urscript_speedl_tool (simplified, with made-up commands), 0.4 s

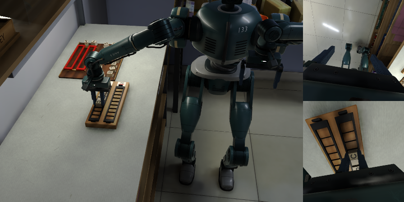R -242 921 1166, -1 100 -1, -99 0 12, 24. L 378 721 1016, 0 100 0, -98 0 19, 110. Base. Camera 1790, -1 62 79, 100 1 0

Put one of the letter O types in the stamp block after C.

right: speedl(in_tool([0.000, 0.000, -0.001, 0.00, 0.00, 0.00]), a=5)
right: rq_move(171)
left: speedl(in_tool([0.000, 0.000, 0.000, 0.00, 0.00, 0.00]), a=5)
left: rq_move(0)
set_base([0.000, 0.000, 0.000])
